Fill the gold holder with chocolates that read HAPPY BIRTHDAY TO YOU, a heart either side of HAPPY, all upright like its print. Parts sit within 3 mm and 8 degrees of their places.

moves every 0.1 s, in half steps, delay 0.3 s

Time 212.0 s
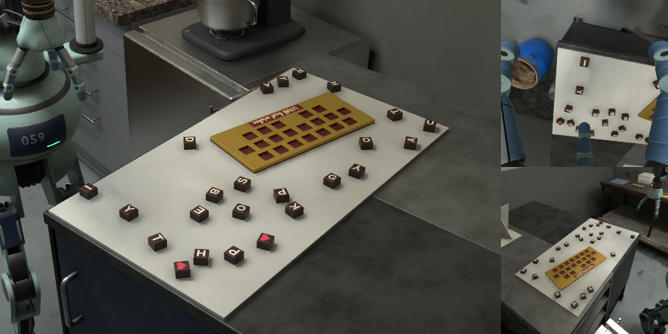C535 R398693602500600499585500553142t500418647i571541647m429541647e364604678

hold
B500501500
B501505500
B503511500
B505516500
B506521500
B507525500
B508529500
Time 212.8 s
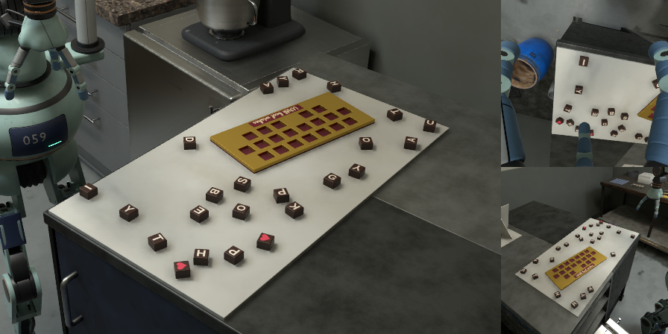C535 R399693603500600499585500553142t500418647i571541647m429541647e366604679

B509532500
B510535500
B510537500
B510536500
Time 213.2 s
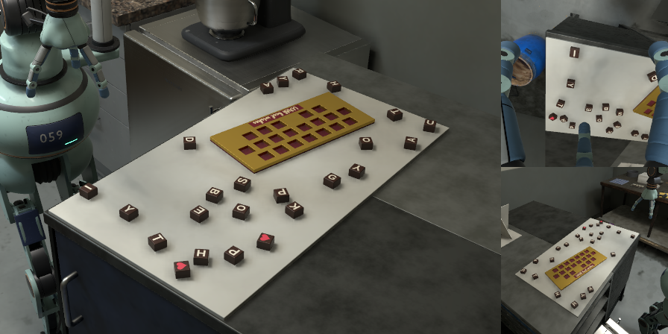C535 R410693606500600499585500553142t500418647i571541647m429541647e376604682

B510536500
B510536500
B510534500
B509532500
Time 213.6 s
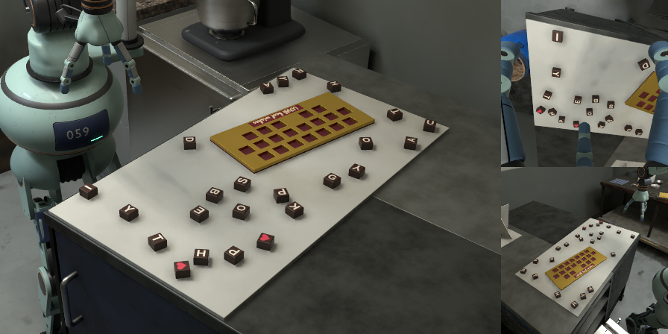C535 R426693610500600499585500553142t500418647i571541647m429541647e392604687

B508530500
B507526500
B506521500
B505517499
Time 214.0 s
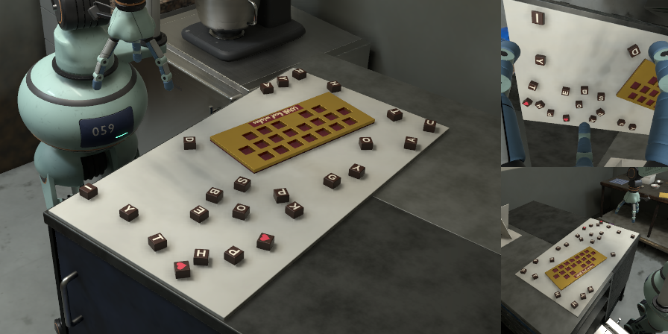C535 R441693615500600499585501553142t500418647i571541647m429541647e407604691

B503512499
B502507500
hold
hold
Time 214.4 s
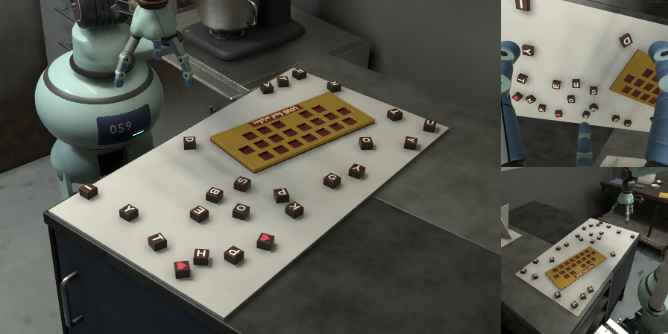C535 R450693618500600499585501553142t500418647i571541647m429541647e416604694

hold
hold
hold
hold
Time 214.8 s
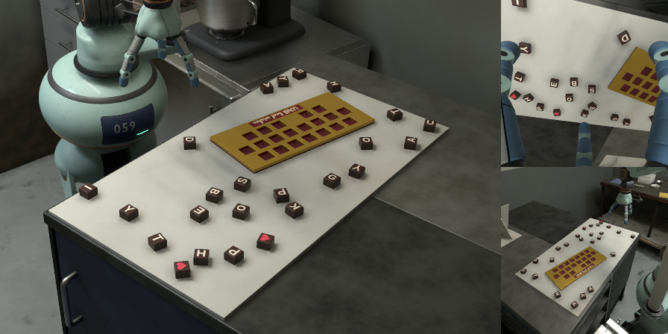C535 R452693618500600499585500553142t500418647i571541647m429541647e418604695

hold
R502502494500498500500t500504500i496498500m504498500
R505508486498496500500t500512500i490494500m510494500
R511520467496488500500i490494500m510494500
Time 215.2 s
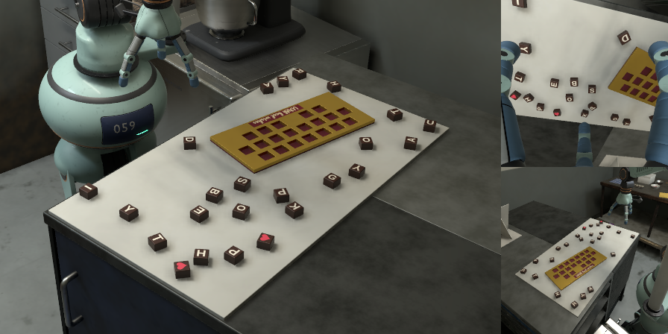C535 R452693618500600499585500553142t500418647i571541647m429541647e418604695

R518532444494480500500t500510499i491495499m509495499
R524544422492474501500t500507500i491495500m509495500
R531552405488468503500t500506500i490495500m510495500
R532554401488466503500t500505500i490494500m510494500
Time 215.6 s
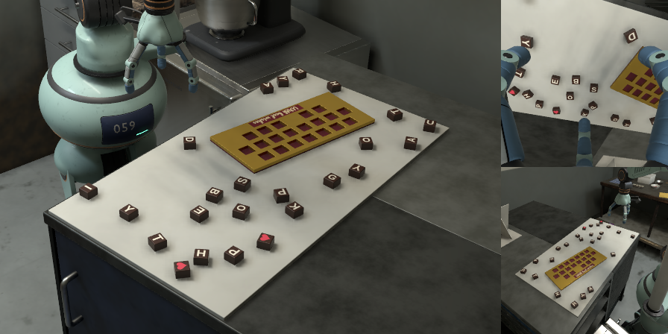C535 R453696613500600497581502558125t500429647i561535647m439535647e419605691

R532556401488464503500t500506500i490494500m510494500
R532556399486464503500t500507500i490494500m510494500
R532556399486466505500t500508500i490494500m510494500
R532556399486466505500t500508500i490494500m510494500
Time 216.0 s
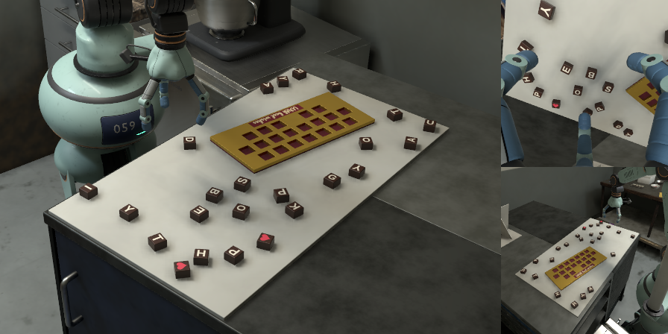C535 R460707593499600491565508575103t500437647i550529647m450529647e427611675

R534556401486466505500t500509500i490494500m510494500
R532556399487466507500t500509500i496497500m504497500
R532556399487466507500t500509500i495497500m505497500
R532560401489466507500t500512500
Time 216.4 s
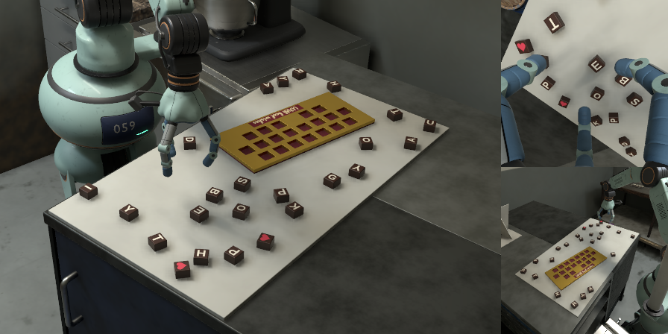C535 R467719571499598482543517589079t500446647i538522647m462522647e434623658

R531562407489468509500t500504500i493496499m507496499
R524564424489474507500t500515497i479488493m521488493
R518556444490482505500t500505499i495497499m505497499
R509538467494490502500t500502500i505503501m495503501
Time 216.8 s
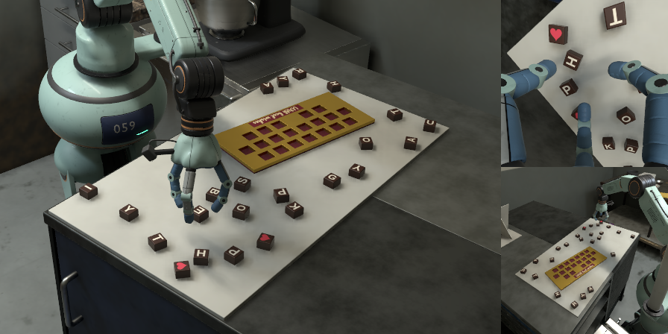C535 R474732550498597475519525595062t500459647i533519647m467519647e441641643

R505522486496494500500
R502510496498498500500
hold
hold
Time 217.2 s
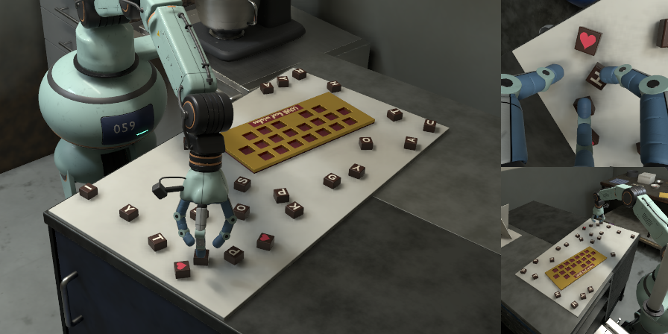C535 R477742539498595470506530595049t500464646i527515646m473515646e445657635

hold
R498506502t500504500i496498500m504498500
R494514502
R494522502t500504500i496498500m504498500
R496526502t500504499i494497498m506497498
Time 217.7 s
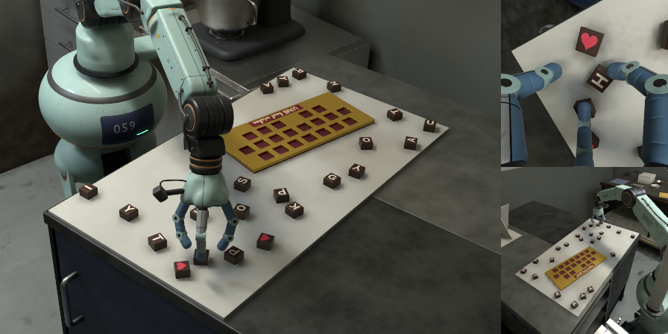C535 R477743539498595469506531595058t500463646i532518647m468518647e445657634

R498522500t500514496i482490493m518490493
R498514500t500505499i493496498m507496498
R500506500t500497501i504502502m496502502
R500502500i509506504m492506504
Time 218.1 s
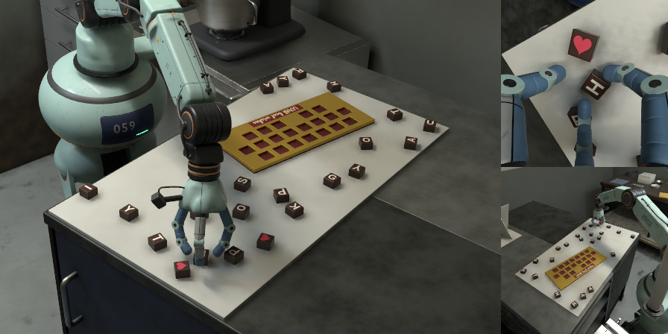C535 R476748540498595469506531595045t500469646i526515646m474515646e445658634

Rt500495502i508506503m492506503
Ri503502501m497502501
hold
hold
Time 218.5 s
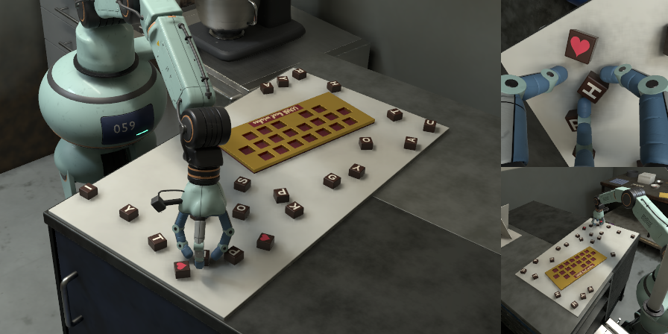C535 R476749540498595469506531595045t500469646i526515647m474515647e445659634

Rt500511500i490494500m510494500
Rt500504499i495497498m505497498
Rt500504500i496498500m504498500
Rt500501499i498499499m502499499
Rt500505499i495497499m505497499
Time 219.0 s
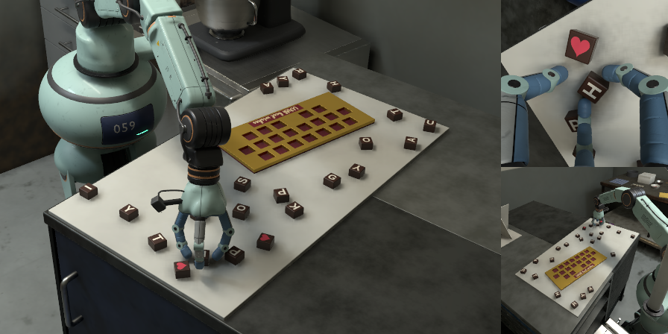C535 R476749540498595469506531595040t500473647i525514647m476514647e445659634

Rt500504500i496498500m504498500
Rt500501500i498499500m502499500
Rt500501499i496498498m504498498
hold
Rt500504499i494497498m506497498
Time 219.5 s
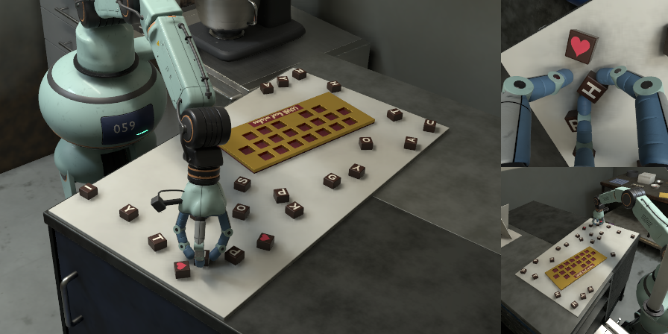C535 R476749540498595469506531595030t500478646i521511646m479511646e445659634

hold
hold
hold
hold
